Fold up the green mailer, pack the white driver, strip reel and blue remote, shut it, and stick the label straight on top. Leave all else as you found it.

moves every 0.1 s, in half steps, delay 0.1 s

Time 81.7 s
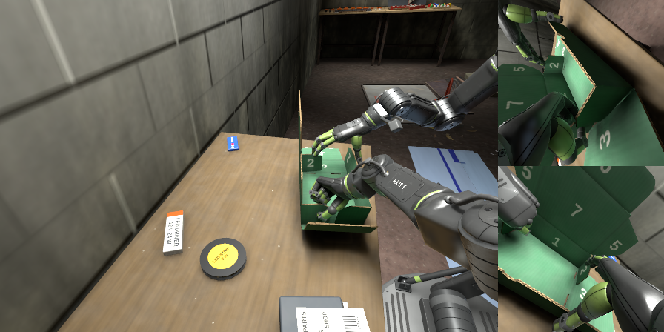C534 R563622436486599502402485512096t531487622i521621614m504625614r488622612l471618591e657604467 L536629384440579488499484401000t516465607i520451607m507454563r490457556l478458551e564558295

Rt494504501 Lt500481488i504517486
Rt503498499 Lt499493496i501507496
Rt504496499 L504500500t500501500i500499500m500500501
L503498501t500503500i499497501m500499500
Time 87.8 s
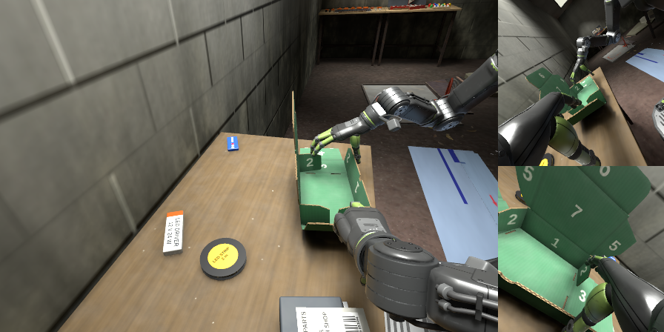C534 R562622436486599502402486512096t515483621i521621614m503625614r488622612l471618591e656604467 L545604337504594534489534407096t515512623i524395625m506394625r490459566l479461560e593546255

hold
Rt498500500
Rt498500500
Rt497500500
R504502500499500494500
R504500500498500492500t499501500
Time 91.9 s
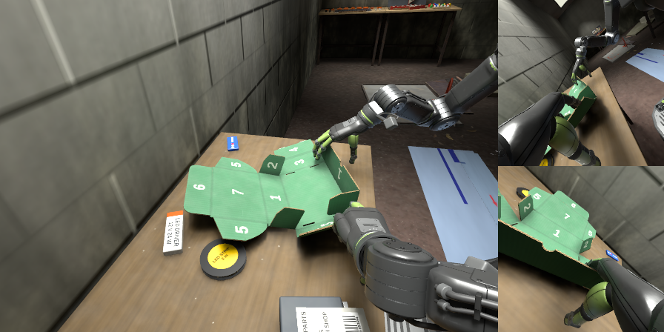C534 R562622436490599502401490512096t515493624i521609622m504612622r488611620l472607600e653604467 L545604337504594534489534407096t515512623i524395625m506394625r490459566l479461560e594546255

R498498501500500509500
R498498501502500508500m500499500
R496496502501500506500
R499496503501500506500
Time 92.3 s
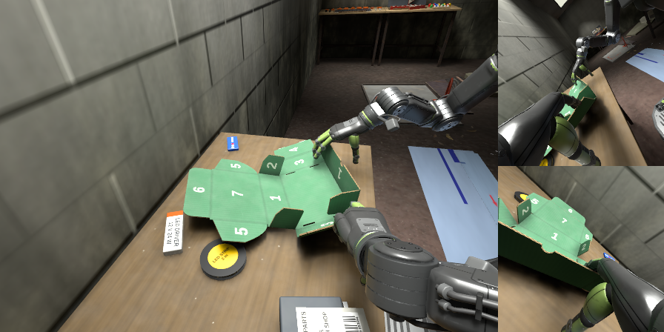C534 R561621436485599502402484512096t515485622i521609622m504610624r488610620l472607600e655604467 L545604337504594534489534407096t515512623i524395625m506394625r490459566l479461560e594545255

R501496502500500504500
hold
R501496502
hold
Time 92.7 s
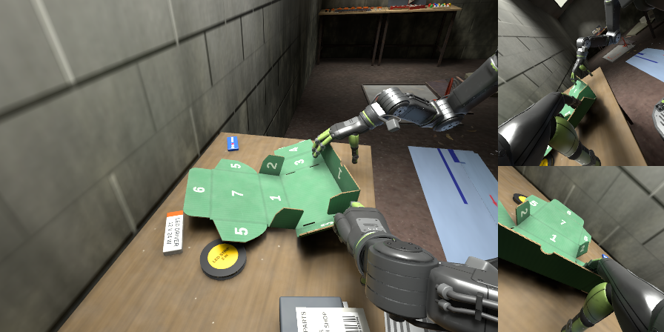C534 R560621436482598502402482512096t515485622i521609622m504609624r488610620l472607600e656604467 L545604337504594534489534407096t515512623i524395625m506394625r490459566l479461560e594545255

R503498501
hold
hold
hold
hold
R504498503
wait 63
R503478501t500508503i500494503m500492502r500492502l500494504
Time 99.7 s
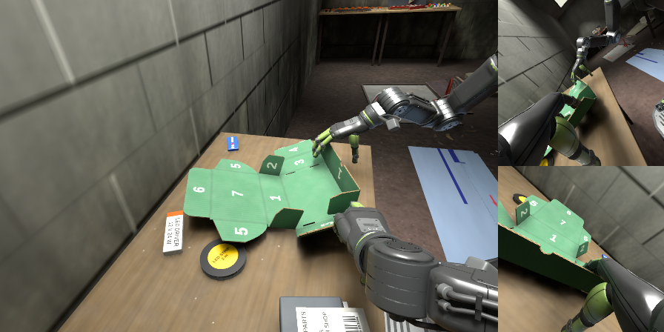C534 R561621436482598502402482512096t515485622i521609622m504609624r488610620l472607600e656604467 L545604337504594534489534407096t515512623i524395625m506394625r490459566l479461560e594545255

R503454501t500513503i500490503m500488501r500487502l500491506
R501436502i500489502m500488501
R501428502t500508501i500490501m500488500r500488500l500493503
R500422500500494500500t500504500m500495500r500496500l501493503
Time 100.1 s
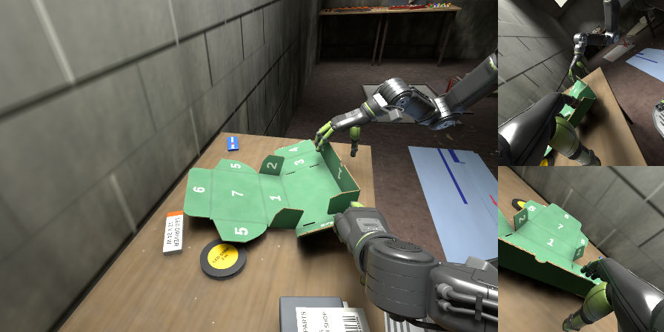C534 R561612436482598502402482512088t515496625i521599625m504599625r488599622l472599605e652603468 L545604337504594534489534407096t515512623i524395625m506394625r490459566l479461560e594545255

R497420495502488499500t500503500i500495500m500495500r500496500l500499501
R490438490503478496500t500503500i500496500r500498500l500497502
R481462483502464495500t500503500l500498501
R475484479503452494500t500503500m500499500
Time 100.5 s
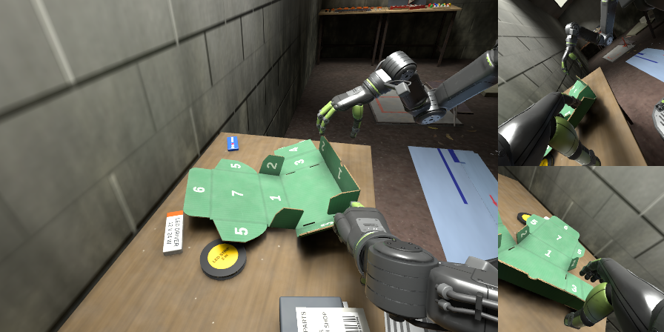C534 R559597435483599502401483502077t515500625i521592625m504592625r488593622l472595607e641597470 L545604337504594534489534407096t515512623i524395625m506394625r490459566l479461560e594545255

R473494476503446494500t500513501i500494501m500496500
R471500472503444494500t500502500i500498500m500498500
R469502472503444494500t500510500i500493500m500497500
R470500473503444494500t500494499i500503499m500502500
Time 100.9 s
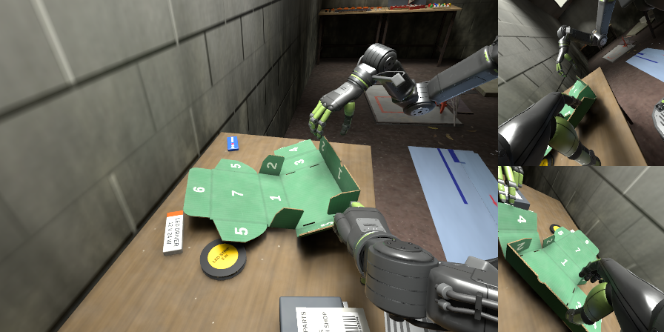C534 R554595430488599499406489468067t515508625i521589626m504589625r488592622l472593608e633591473 L545604337504594534489534407096t515512623i524395625m506394625r490459566l479461560e594545255

R471500472503444494500
R471500472504444495500
R472504474504444495500
R473516476504442495500
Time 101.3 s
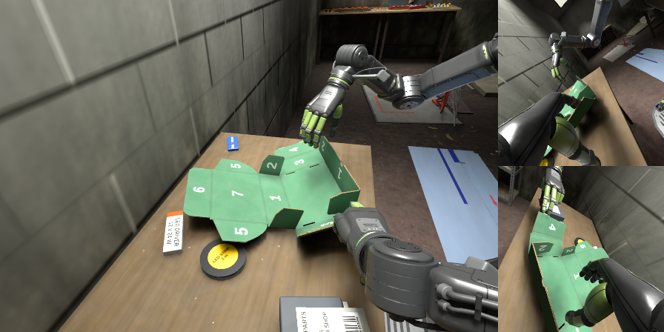C534 R546596423496600498431496428071t515504625i521590625m504590625r488592622l472593608e622584470 L545604337504594534489534407096t515512623i524395625m506394625r490459566l479461560e594545255

R476532481504444495500
R480556488504448498500
R485576494500456500500
R493586499500468500500
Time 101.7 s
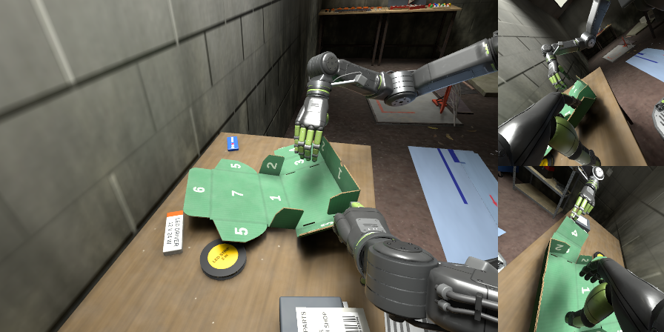C534 R540604419500600500467500406072t515503625i521591625m504591625r488592622l472593608e612578463 L545605337504594534489534407096t515512623i524395625m506394625r490459566l479461560e594545255

R499586503501480502500
R505574504
R508562502
R508546502
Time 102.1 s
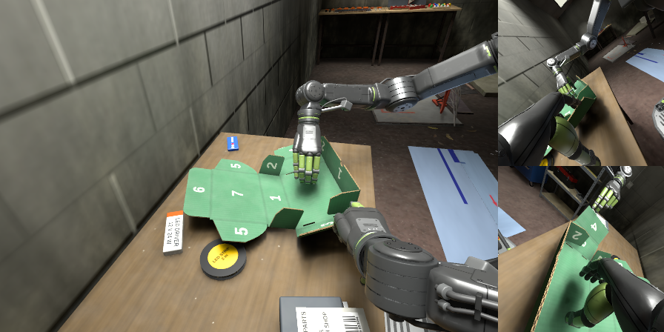C534 R539622419501600500484500401072t515503625i521591625m504591625r488592622l472593608e611582458 L545604337504594534489534407096t515512623i524395625m506394625r490459566l479461560e594545255

R510536501
R508532502
R505530502
R504526500
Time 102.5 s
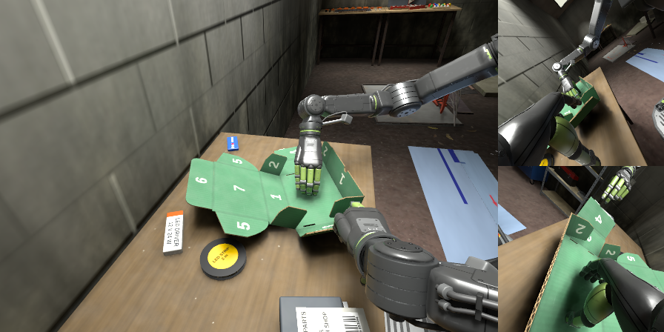C534 R541632419500600500483500401072t515503625i521591625m504591625r488592622l472593608e614585457 L545604337504594534489534407096t515512623i524395625m506394625r490459566l479461560e594545255

R505522502
R506522503
R506524503
Rm500502501
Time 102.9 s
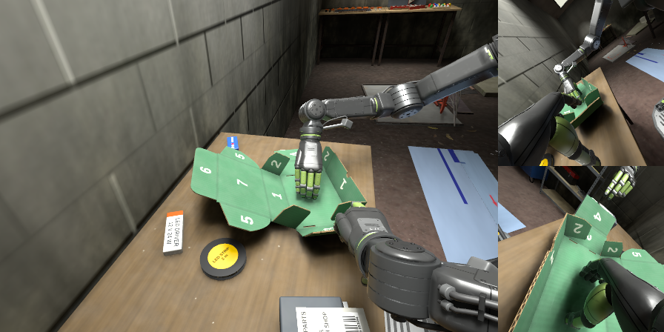C534 R541634418499600500483500401073t515502624i521590625m504589625r488592622l472593608e614586456 L546604337504594534489534407096t515512623i524395625m506394625r490459566l479461560e594545255

R506524506t500502500
Rm500503501
Rt499503500
Ri500500501m500503502
Rt499503501m500504502
Rt499503501
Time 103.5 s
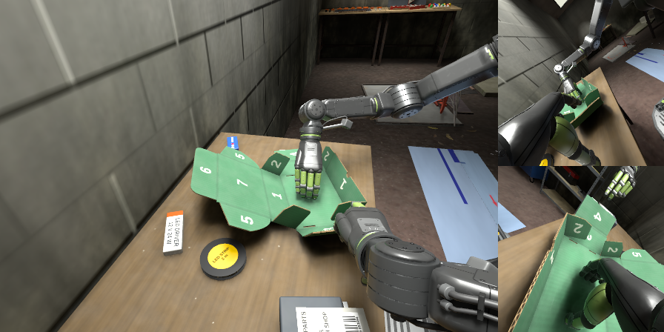C534 R540634418499600500483500401074t515502624i521591625m504590625r488592622l472593608e614586456 L546604337504594534489534407096t515512623i524395625m506394625r490459566l479461560e593546255

Rt499503501
Rt499503501
Rm499504501
Rt498504500m499505501
Rt499504500m500501500
Rt500510500i500497500m500499500
Rt500516500i500493500m500496500
hold
Rt500513500i500495500m500497500
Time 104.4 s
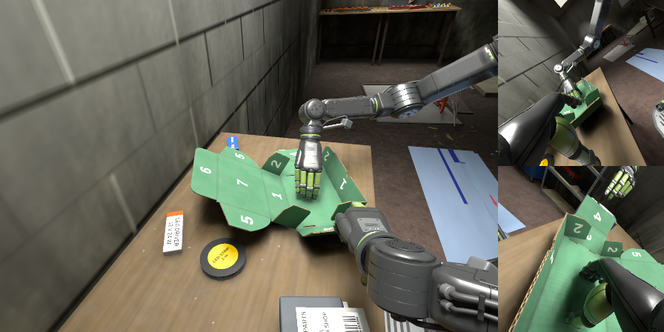C534 R540634418499600500483500401073t516502624i521591626m504590625r488592622l472593608e614586456 L546604337504594534489534407096t515512623i524395625m506394625r490459566l479461560e593546255

Rt500509500m500499500
Rt500506500i500497500
Rt500503500i500498500
Rt499501500i500499500m500501500
Li499499500m500503500
Li497499499m499523498
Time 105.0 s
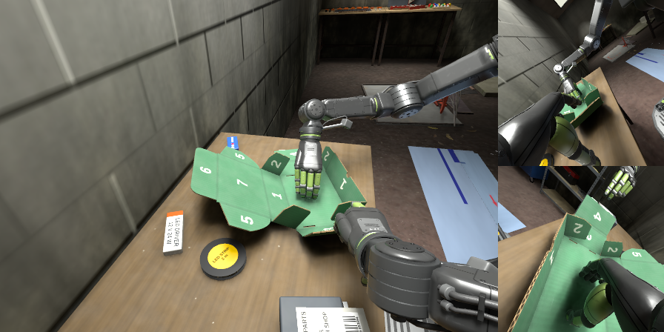C534 R540634418499600500483500401068t516506624i521589625m504589625r488592622l472593608e613585456 L546604337504594534489534407096t515512623i524395625m506394625r490459566l479461560e593546255

Li494499499m498551480
Li493499499m499554461
Li494500500m501538457
Li497500500
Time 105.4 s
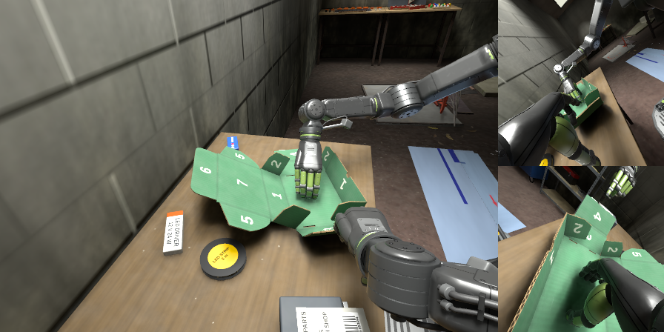C534 R540634418499600500483500401068t516506624i521589625m504589625r488592622l472593608e613585456 L546604337504594534489534407076t515512623i517394624m505448598r490459566l479461560e593546255

hold
Lm501502493
Rt499500501 Lt500496501i500502501m500500494
R507522505m500501501 L498480505498502501500t500484501i500512502m500500496
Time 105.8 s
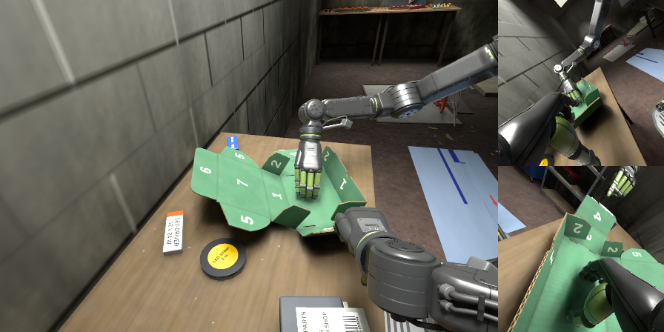C534 R540634418499600500483500401068t516506624i521589625m504589625r488592622l472593608e613585456 L546604337504594534489534407072t515512623i515394624m506456579r490459566l479461560e593546255

R507516505t499499501i500500501 L495454512t500484500
R510514506499502498500 L487450526497502504500t500487497i500513500
R514514504497506499500t499498500i500501500 L479464541496504505500t500491491i500511492e469492519
R520514503499510498500m500501500 L471478555492504507500t500489483i499511487
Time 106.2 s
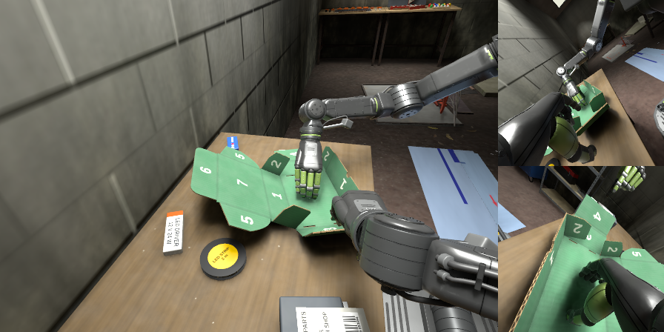C534 R541634418500600500482500402067t514507625i521589626m504589625r488592622l472593608e614586457 L543597341503594533487533406047t516495623i515409625m506456575r490459566l479461560e592544256

R526514502499516498500 L466488562491504509500t500491486i500511484
R530514502499518498500 L467494564491506509500t500496492i501509489
R532512501499520498500 L467492564491506509500t500496497i501503494
R531512499499522498500 L465492565491506509500t500499500i500499500
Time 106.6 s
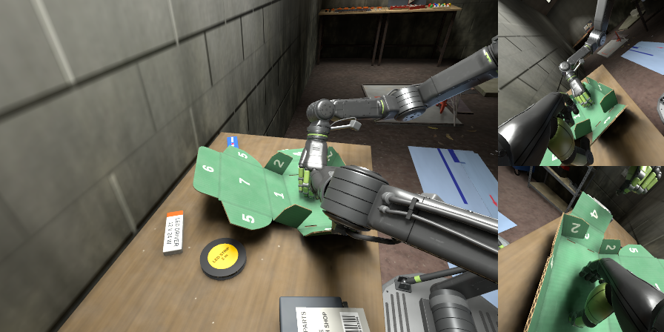C534 R544634418499600501471500404070t510506624i521590625m504591625r488592622l472593608e619590460 L535595354499596526481526405030t516485608i516424609m506456575r490459566l479461560e581545265

R531512499499522498500 L465494565491504509500t501492498i501505498m500500498r500500498l500499498
R530512500496520497500 L465494565491504509500t500498499i500502500m501500500r500501500l500499500
R531512499498520496500 L465496565492506511500t500495499i501506498m500500499r500500499l500500499e455490563
R529514498499522498500 L469504565491504512500t500502500i500498500m500500501r500500501l500500501
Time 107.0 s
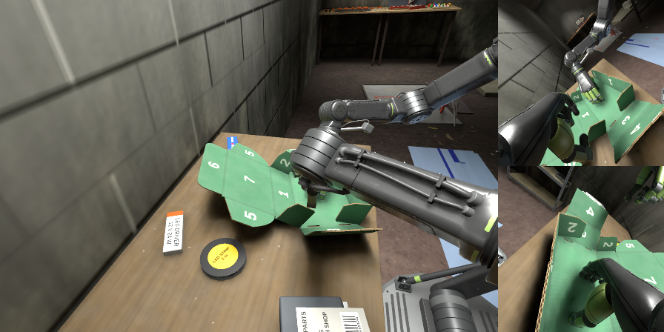C534 R549634417499600501457500410070t510506624i521590625m504591625r488592622l472593608e627594463 L527594368493598520476518405024t516480606i516426607m506456574r490460566l479461559e571545277

R527514499497520499500 L475514564489502513500
R527512499496516497500 L480524563485500515500
R523512496498514496500 L483532561484500516500
R517516498497510499500 L488536557485500518500
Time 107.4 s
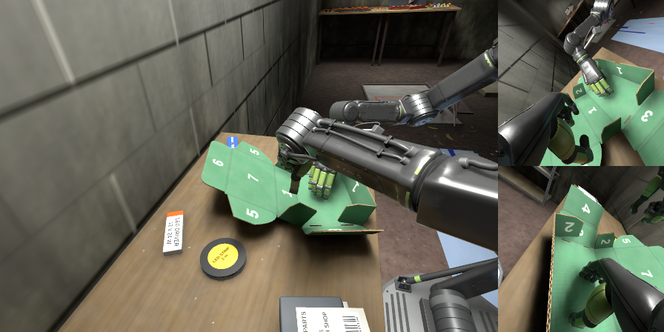C534 R553634416499600501445500416071t509505624i521590625m504591625r488592622l472593608e632597464 L521598381484598511473506404026t516481607i517425607m506456574r490460566l479461560e563543291

R512520500 L489534551486498517500
R510522501499502498500t507499500 L493524538489498513500e487492543
Rt509498501 L498514522e492492527
Rt510498501i500501500m500501501 L499506510497500504500e496496514
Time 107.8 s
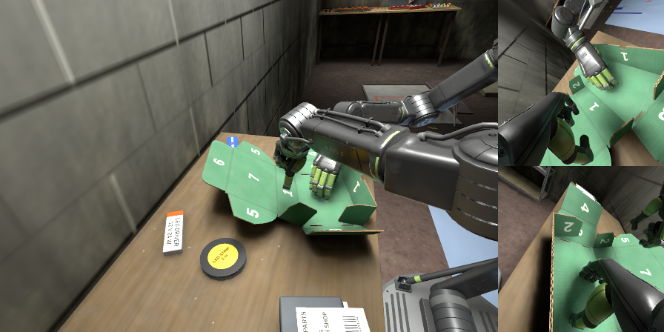C534 R554634416499600501443500418071t508504624i521590625m504590625r488592622l472593608e634598464 L519605391474597502473494404026t516482607i517424607m506456574r490460566l479461560e559542303

Rt512498501 Le498502505
Rt513498501
Rt514498501
Rt513499501
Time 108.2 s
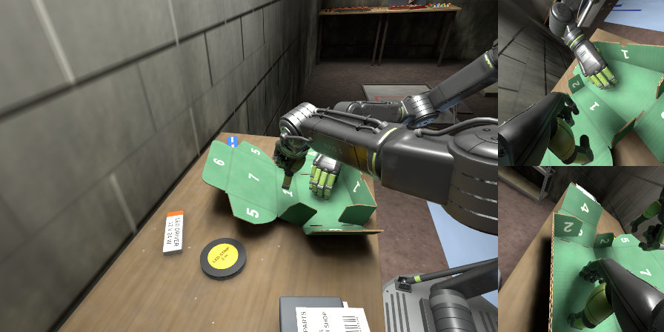C534 R553634416499600501443500418073t511503624i521591625m504590625r488592622l472593608e634598464 L518605391473596501474494404026t516482607i517424607m506456574r490460566l479461560e558542305

Rt512500501
Rm499502501 L506502494500494500500
Rt509501500 L516514475498474501500
L525526462498458501500
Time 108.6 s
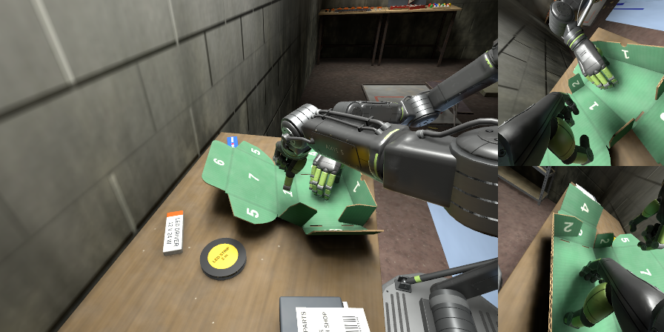C534 R554634416499600501443500418074t518501625i521591625m504590625r488592622l472593608e633598464 L519606390473596500478493403026t516482607i517424607m506456574r490460566l479461560e559542304

Rt505502500 L524532464501462502500
Rm500502501 L517536477503474501500
Rt502503500 L509542491500486500500
Rt501503500 L504544500e497512511
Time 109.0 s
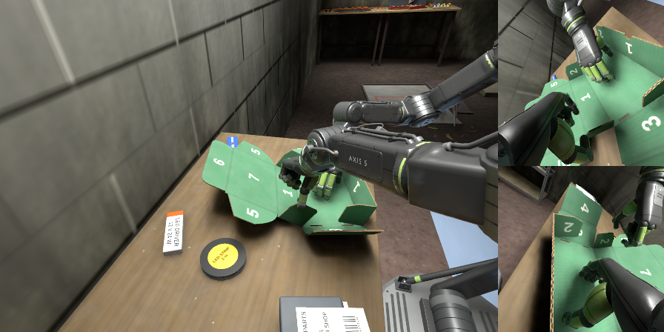C534 R554634416499600501443500418075t520501624i521591625m503590625r488592622l472593608e634598464 L523614383473596494502494400026t516482607i517424607m506456574r490460566l479461560e561540296

Rt500504501m500503501 L502540504
Rt499504501 L500532504
Rt498504501 L501522502
Rt498504500 L501510502
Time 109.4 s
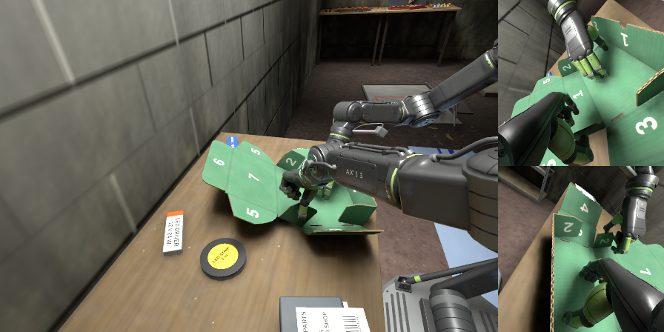C534 R554634416499600501442500418074t519501624i521591625m503591625r488592622l472593608e634598464 L523623383474596493503493400026t516482607i517424607m506456574r490460566l479461560e560543299

Rt497505500
Rt496505500m501503500
hold
Rt495505501
Rt495505501
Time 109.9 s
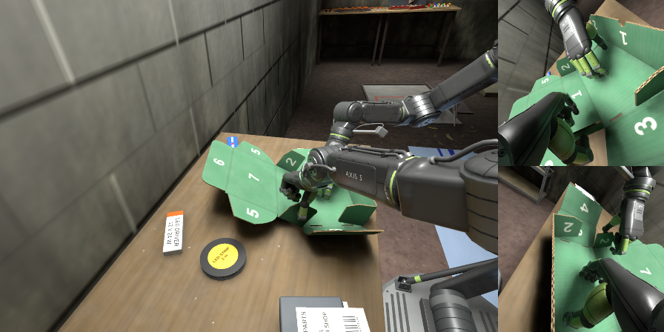C534 R554634416499600501442500419075t519502624i521591625m503592625r488592622l472593608e634598464 L523623383474596493503493400026t516482607i517424607m506456574r490460566l479461560e560544299

Rt494506501m501501501
Rt494506500
Rt493506500 L500500500
Rt493507500m501500501
Rt492507500
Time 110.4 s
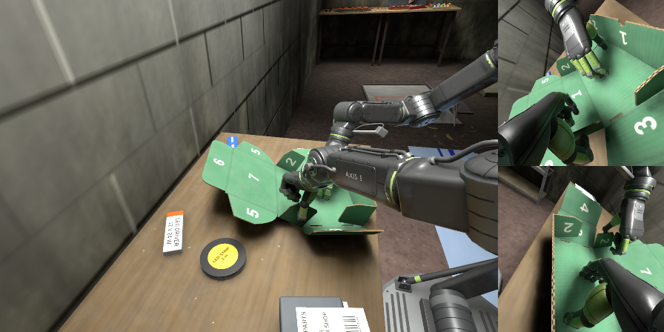C534 R554634416499600501442500419075t518501624i521591625m504592625r488592622l472593608e634598464 L523623383474596493503493400026t516482607i517424607m506456574r490460566l479461560e560544299

Rt492508500m501499501
Lt500498500i500502501
Rt491508500 L503498501t500495500i500505501
Rm501498502 Li500505500
Rt491509500 Li500505500
Rt491509500 L500498500i501505500
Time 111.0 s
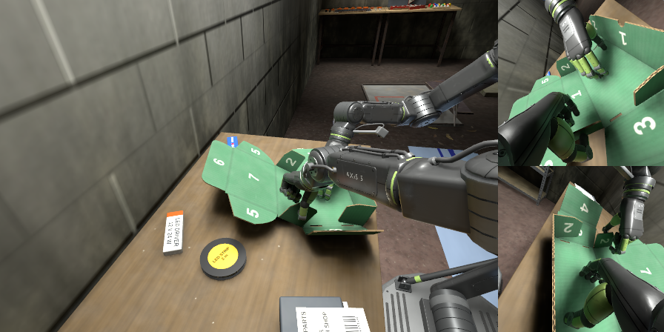C534 R554634415499600500442500419075t517502624i521591625m504592625r488592622l472593608e634598464 L524623383474596493503493400021t516478607i517428608m506456574r490460566l479461560e560544299

Rm501498501 L499498498i501505500
Lt501498500i501505500
Rm501497500 L502500499t501497500i501505500
Rt496506500 L502500499t501496500i500505500
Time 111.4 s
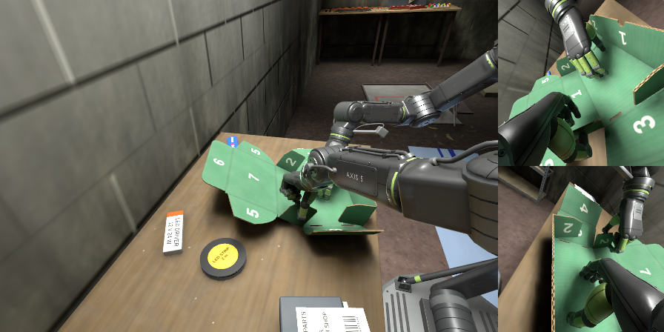C534 R554634415499600500442500419072t512505624i521591625m504592626r488592622l472593608e634598464 L523623383474596493503493400016t517476607i518434608m506456574r490460566l479461560e560544298

Rt498505500 Lt500496500i500505500
Rt499504500 L500498500t500496500i500505500
Rt501503500m500498500 L501498497t500496500i500505500
Rt502502500 L501498497t500496500i501505500
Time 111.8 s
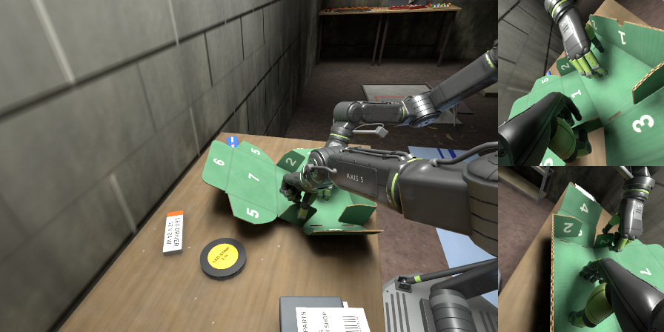C534 R554634415499600501442500418070t510506624i521591625m505591625r488592622l472593608e634598464 L523623382474596493503493400009t517472607i518440608m506456574r490460566l479461560e560544298

Rt503501500 L501498497t500496500i501505500
Rt504500501 Lt500496500i501505500
Rt505500501m499497501 Lt500496499i500505499
R501498502500500500500t506499501 Lt501497497i501504497m500500499r500500499l500500499
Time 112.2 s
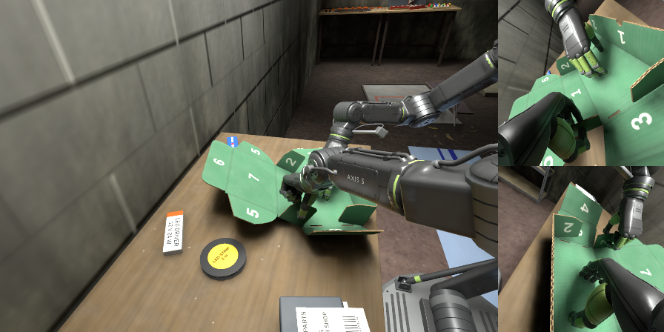C534 R554634415499600501442500418070t510506624i521591625m505591625r488592622l472593608e634598464 L523623382474596493503493400002t517467607i519445608m506456574r490460566l479461560e561544297

Lt501492494i501507494m500500497r500500497l500500497
Rt503498500 Lt502487492i503510492m500500497l501500497
Rt500498500m500501500 Li502508495m500500497r500500497
Rt500497500m500502500 Lt501487494i502511495m500500497r500500497l501499498
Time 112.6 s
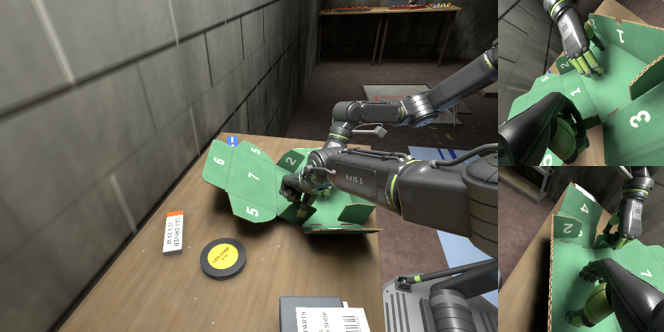C534 R553634416499600501443500418070t516505625i521591625m504588626r488592622l472593608e634598464 L523624382474596493503493400000t518465605i520449605m506456572r490460564l479461557e561544297

Lt502484491i503514492m500500497l500500498
Lt503477485i505519485m500500497r500500497l500500498
R503500501t500498500m500501500 Li505519484m500500497r500500497l500500498
Lt504474483i505521483m500500497l500499498
